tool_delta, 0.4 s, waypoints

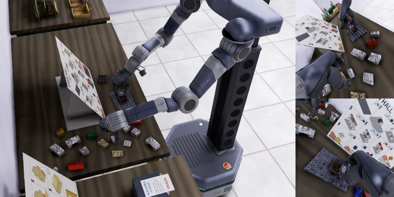R -123 1204 1312, 0 100 -1, -93 -1 -37, 14, tips 15 27 124, 15 68 125, 6 45 63, -10 43 56, -22 42 51. L -140 1192 1019, 0 100 0, 43 0 -90, 34, tips 15 -13 124, 15 -80 125, 6 -44 74, -10 -40 66, -22 -39 60. Base. Camera 1243, 1 69 73, 100 -1 0

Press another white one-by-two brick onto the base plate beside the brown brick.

R504500506499501499486t501517496i502483496m500500500r500500500l500500500 L500500500500500500501t500500500i500500500m500500500r500500500l500500500
